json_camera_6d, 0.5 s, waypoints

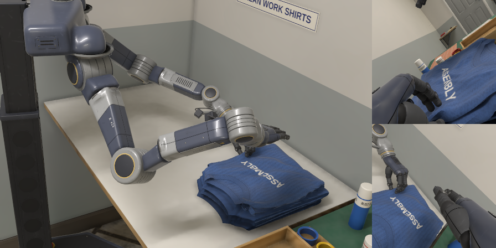R 193 89 1223, 8 75 65, 56 -58 60, 30, tips 55 104 74, 27 144 97, 4 154 102, -18 145 97, -39 123 85. L 201 98 1541, 25 96 12, -62 6 78, 19, tips 15 -30 125, 23 -64 125, 6 -64 125, -10 -40 66, -21 -39 60. Base. Camera 1692, 7 -88 -47
{"right": {"position": [0.193, 0.089, 1.223], "rotation": [-0.827, -0.316, 0.466, 0.557, -0.576, 0.599], "gripper": 0.030, "thumb": [0.055, 0.104, 0.074], "index": [0.027, 0.144, 0.097], "middle": [0.004, 0.154, 0.102], "ring": [-0.018, 0.145, 0.097], "little": [-0.039, 0.123, 0.085]}, "left": {"position": [0.201, 0.098, 1.541], "rotation": [-0.745, 0.267, -0.611, -0.619, 0.063, 0.783], "gripper": 0.019, "thumb": [0.015, -0.030, 0.125], "index": [0.023, -0.064, 0.125], "middle": [0.006, -0.064, 0.125], "ring": [-0.010, -0.040, 0.066], "little": [-0.021, -0.039, 0.060]}, "base": [0.000, 0.000, 0.000]}

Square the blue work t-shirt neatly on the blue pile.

{"right": {"position": [0.193, 0.089, 1.223], "rotation": [-0.827, -0.316, 0.466, 0.557, -0.576, 0.598], "gripper": 0.030, "thumb": [0.055, 0.104, 0.074], "index": [0.026, 0.144, 0.097], "middle": [0.004, 0.153, 0.102], "ring": [-0.017, 0.145, 0.097], "little": [-0.039, 0.123, 0.085]}, "left": {"position": [0.202, 0.101, 1.541], "rotation": [-0.746, 0.272, -0.608, -0.636, -0.022, 0.771], "gripper": 0.004, "thumb": [0.015, -0.039, 0.125], "index": [0.023, -0.055, 0.126], "middle": [0.006, -0.056, 0.125], "ring": [-0.010, -0.040, 0.066], "little": [-0.021, -0.040, 0.059]}, "base": [0.000, 0.000, 0.000]}
